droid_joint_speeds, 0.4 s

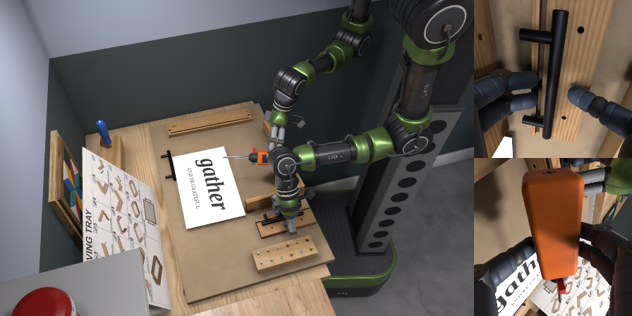R joints -46 -8 110 -4 -86 -38, 365 134 992, 23 75 -62, -9 65 75, 35, tips 0 -24 143, 12 28 147, -12 29 147. L joints 10 -17 107 -32 -93 -85, 336 306 887, 4 -13 -99, -27 95 -13, 27, tips 0 22 129, 12 -22 131, -12 -22 131. Torso joints 784. Base. Camera 460 941 1951, 1 -64 -77, -100 1 -3

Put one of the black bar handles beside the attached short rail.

[0.02, 0.04, -0.02, 0.08, -0.06, 0.02, 0.84, 0.000, 0.000, 0.000, 0.000, 0.000, 0.000, 0.000, 0.000, 0.000, -0.01, 0.00, 0.06, 0.00, -0.05, -0.03, 0.74, 0.000, 0.000, 0.000, 0.000, 0.000, 0.000, 0.000, 0.000, 0.000, 0.000, 0.000, 0.000, 0.000]
